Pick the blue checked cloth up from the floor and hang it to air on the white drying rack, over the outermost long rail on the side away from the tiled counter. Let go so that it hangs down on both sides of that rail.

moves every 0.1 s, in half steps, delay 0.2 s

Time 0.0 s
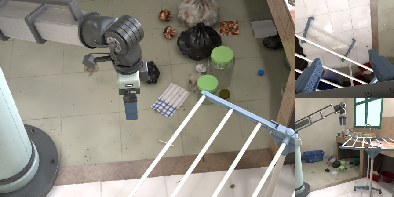C551 R479742443500600500491500600094e460694457

hold
R502506510
R504516526500496500500
R508532545500492500500
R509546561500490500500
R514562581500486500500
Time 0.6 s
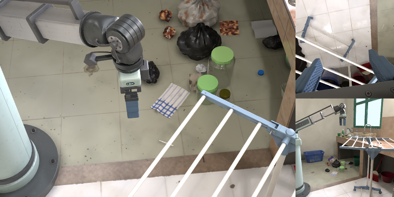C551 R480744446500600500489500599094e460695459

R515578597500482500500
R517588602500478500500
R516594604500474500500
R516598600500472500500
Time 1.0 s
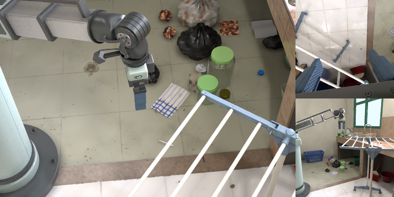C551 R482758463500600500479500598094e462706473

R516598595501470498500
R517600593503466499500
R515600593502464501500
R515604593500460500500
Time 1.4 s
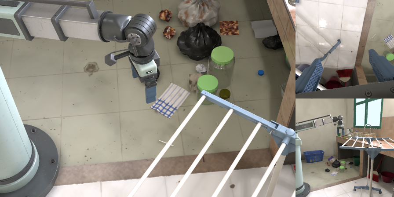C551 R486778484500600500459500591094e463724492

R515604593501458498495
R514606590501458498500
R515606588500458500491
R514606585500454500500
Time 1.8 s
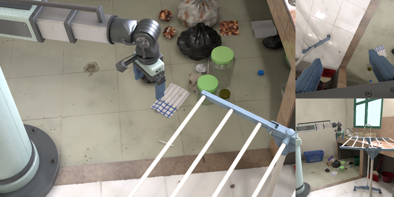C551 R489800503500600500434500575094e465743509

R514608585502452501495
R514610585502452501500
R514610585500452500495
R514610585501452498500
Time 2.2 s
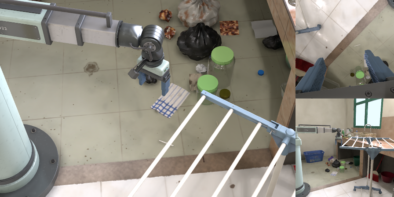C551 R492822521499600500413500550080e467762524

R515610584501452498494
R515612584500450500500
R514610581500452500495
R514612581502452501500
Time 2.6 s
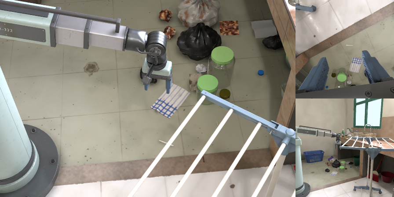C551 R495845538500600500402500518069e470781539

R514612581502452501496
R514610581501454498500
R513612583501456498496
R513614583500456500500
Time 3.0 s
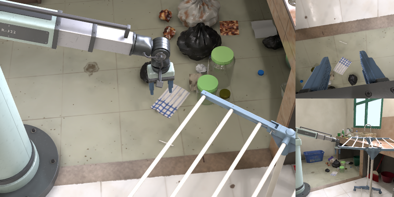C551 R497869555500600500401500483060e473801553

R515612579500458500496
R515612579502460501500
R514614581502462501500
R514614581500464500500
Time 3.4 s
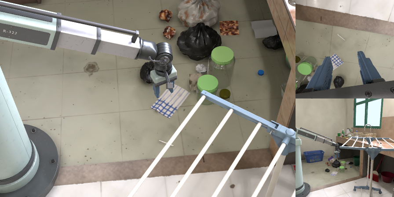C551 R500892572500600499411500454052e477822568

R512614580501466498500
R512612580500470500500
R514612581502472501497
R516614582502476501497
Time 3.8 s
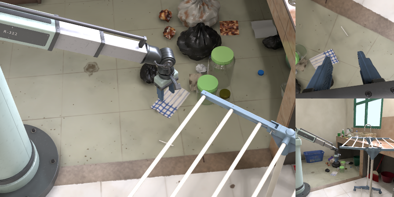C551 R503916588500600500426500433052e481844583

R514614581500478500500
R514614581500482500500
R514614581500486500500
R514614581503492499500
